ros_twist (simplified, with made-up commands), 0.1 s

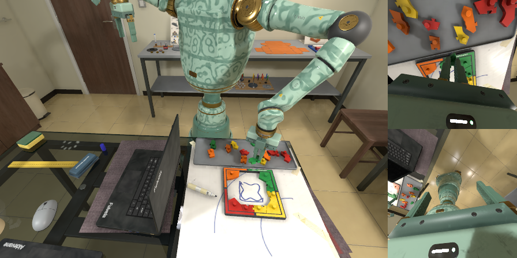R 386 -144 1207, 0 0 -100, 0 -100 0, 110. L 214 475 832, 0 0 -100, -31 95 0, 11. Base. Camera 734 708 1390, -49 -60 -63, -76 65 -3

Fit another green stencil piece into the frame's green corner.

right_twist: {linear: {x: 0.000, y: 0.000, z: 0.000}, angular: {x: 0.00, y: 0.00, z: 0.00}}
right_gripper: {position: 0.110}
left_twist: {linear: {x: 0.086, y: 0.078, z: -0.093}, angular: {x: -0.03, y: 0.02, z: -1.28}}
left_gripper: {position: 0.007}
cmd_vel: {linear: {x: 0.000, y: 0.000}, angular: {z: 0.00}}
